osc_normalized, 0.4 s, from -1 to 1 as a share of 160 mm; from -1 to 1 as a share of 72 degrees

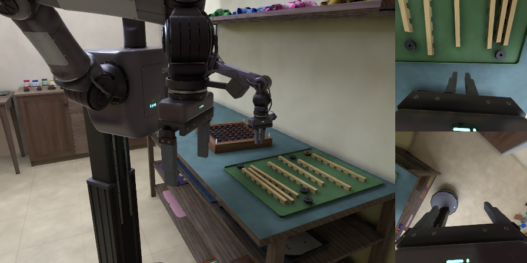R 433 -358 389, 0 0 -100, 0 -100 0, 110. L 361 522 103, 3 -3 -100, -69 -73 0, 18. Base. Camera 642 -752 608, -41 85 -34, 90 44 0

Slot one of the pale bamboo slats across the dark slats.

[0.002, 0.001, 0.000, 0.000, 0.000, 0.000, -1.00, 0.573, 0.000, -0.012, 0.019, 0.027, 0.013, 0.67, 0.000, 0.000, 0.000]
